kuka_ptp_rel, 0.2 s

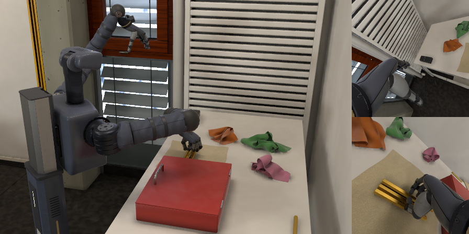R joints 97 21 -110 94 -115 94 -53, 577 -127 820, 0 0 -100, 61 -79 0, 2, tips 18 33 107, 19 56 108, 7 45 63, -10 43 56, -22 42 51. L joints 117 38 -55 72 73 -115 28, 543 281 1270, 0 0 -100, -100 0 0, 96, tips 15 12 123, 21 -106 124, 4 -106 125, -13 -107 122, -28 -104 102. Torso joints 575. Base. Camera -597 -1512 1747, 57 73 -38, 79 -61 0

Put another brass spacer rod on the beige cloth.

R: PTP_REL {A1 -0.43, A2 -0.05, A3 -0.25, A4 -0.13, A5 -0.37, A6 -0.32, A7 0.21}
R: GRIP(0.0)
